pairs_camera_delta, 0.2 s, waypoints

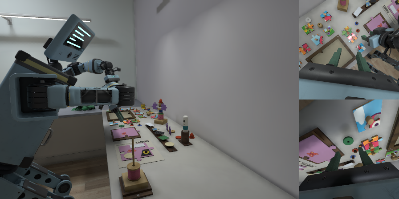R -185 128 1089, 47 86 20, -11 -16 98, 56. L -243 -66 1225, 40 91 -9, -55 16 -82, 46. Base. Camera 359, -2 -99 -17

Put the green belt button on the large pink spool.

R: position x=+0 y=+0 z=+0 rotation rx=+0.2 ry=-0.2 rz=+0.1 | L: position x=+0 y=+0 z=+0 | base forward=+0 left=+0 turn_left=+0.0
